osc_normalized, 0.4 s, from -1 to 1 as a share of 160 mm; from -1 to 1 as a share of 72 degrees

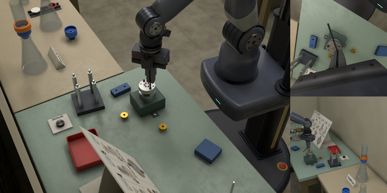R 410 24 144, 0 0 -100, -76 64 0, 3. Base. Camera 741 886 1009, -24 -66 -72, -93 36 -2

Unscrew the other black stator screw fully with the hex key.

[-0.005, 0.004, -0.042, 0.000, 0.000, -0.091, 1.00, 0.000, 0.000, 0.000]
